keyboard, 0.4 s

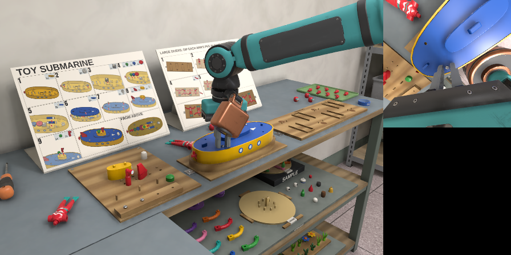R 82 391 853, -1 100 0, 97 1 23, 16. Base. Camera 460, 0 38 93, 100 1 0

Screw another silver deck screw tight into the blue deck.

> w1 q23
